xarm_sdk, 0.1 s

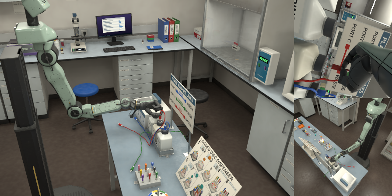R 759 -158 237, 53 -80 -29, 85 50 18, 0, tips 21 46 128, 25 66 130, 8 54 76, -13 52 67. Base. Camera 175 -1668 1208, 27 85 -46, 95 -30 1
arm.set_servo_cartesian([759.0, -157.9, 236.5, 148.2, 70.3, 90.0])
arm.set_gripper_position(0)
arm.move_thumb(20.9, 46.2, 128.4)
arm.move_index(24.8, 65.6, 130.5)
arm.move_middle(8.5, 54.0, 75.6)
arm.move_ring(-13.3, 52.1, 67.3)
base.move(0.0, 0.0, 0.0)

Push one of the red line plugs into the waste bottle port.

arm.set_servo_cartesian([758.4, -156.7, 229.4, 146.4, 69.9, 88.3])
arm.move_thumb(23.9, 55.2, 124.4)
arm.move_index(26.8, 57.6, 126.5)
arm.move_middle(8.5, 53.7, 76.1)
arm.move_ring(-13.3, 52.2, 67.3)
base.move(-0.2, 0.0, 0.0)
